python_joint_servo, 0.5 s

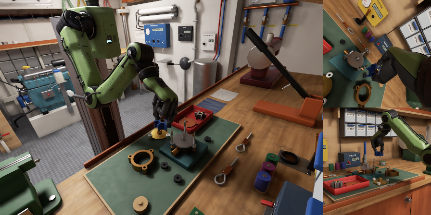R joints 30 19 105 -100 1, 572 -324 1064, -6 -27 -96, 98 -18 -1, 12, tips 15 27 124, 15 65 125, 7 45 63, -10 43 56. Torso joints 802. Camera 772 -700 1347, -41 77 -48, 90 44 -6
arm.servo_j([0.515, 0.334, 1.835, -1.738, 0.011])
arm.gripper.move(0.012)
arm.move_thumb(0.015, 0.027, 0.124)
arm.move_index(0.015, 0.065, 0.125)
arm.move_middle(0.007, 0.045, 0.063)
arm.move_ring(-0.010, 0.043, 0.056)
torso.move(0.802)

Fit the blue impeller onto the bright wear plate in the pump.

arm.servo_j([0.598, 0.209, 1.676, -1.599, -0.198])
arm.gripper.move(0.000)
arm.move_thumb(0.016, 0.044, 0.119)
arm.move_index(0.018, 0.049, 0.120)
